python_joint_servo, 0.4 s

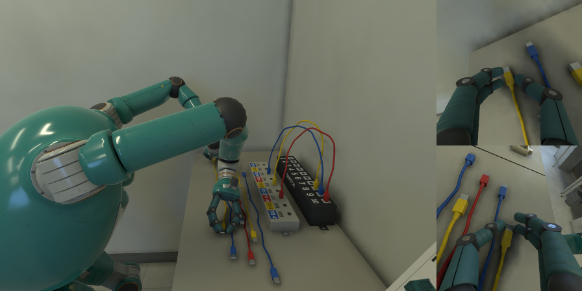R joints 135 30 -122 92 120 -100 -108, 416 -174 20, -33 -72 -61, -93 14 34, 15, tips 0 -16 145, 12 16 146, -12 16 147. L joints 134 56 -127 106 -107 91 37, 545 339 26, 22 75 -63, 80 -50 -33, 18, tips 0 18 145, 12 -18 147, -12 -17 147. Torso joints 355. Base. Camera 226 -723 479, 29 90 -33, 95 -31 -1
right.servo_j([2.349, 0.531, -2.136, 1.598, 2.087, -1.737, -1.886])
right.gripper.move(0.015)
right.move_thumb(0.000, -0.016, 0.145)
right.move_index(0.012, 0.016, 0.146)
right.move_middle(-0.012, 0.016, 0.147)
left.servo_j([2.335, 0.970, -2.215, 1.850, -1.876, 1.580, 0.652])
left.gripper.move(0.018)
left.move_thumb(0.000, 0.018, 0.145)
left.move_index(0.012, -0.018, 0.147)
left.move_middle(-0.012, -0.017, 0.147)
torso.move(0.355)
base.move(0.000, 0.000, 0.000)

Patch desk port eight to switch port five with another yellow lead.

right.servo_j([2.330, 0.466, -2.105, 1.493, 2.099, -1.779, -1.908])
right.gripper.move(0.014)
right.move_thumb(0.000, -0.015, 0.146)
right.move_index(0.012, 0.013, 0.147)
right.move_middle(-0.012, 0.013, 0.147)
left.servo_j([2.319, 0.961, -2.215, 1.842, -1.884, 1.573, 0.662])
left.gripper.move(0.013)
left.move_thumb(0.000, 0.014, 0.145)
left.move_index(0.012, -0.013, 0.147)
left.move_middle(-0.012, -0.013, 0.147)
